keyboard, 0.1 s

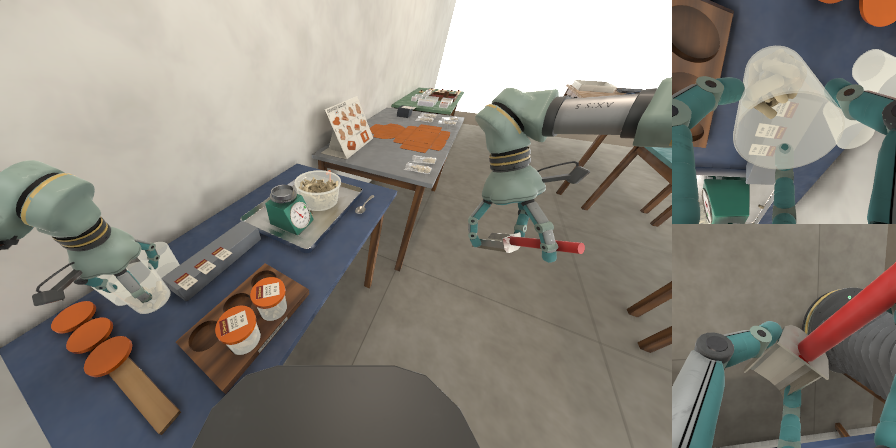R 370 321 334, 31 88 -35, -83 7 -55, 89, tips 0 -11 147, 68 41 144, -54 42 145. L -422 401 283, -13 98 12, -94 -8 -34, 71, tips 0 44 147, 38 -21 147, -37 -21 146. Base. Head 0 40. Camera 1369, 0 65 76, 100 0 0

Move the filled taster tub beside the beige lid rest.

R> x14 L> a3 f19 s2 x15
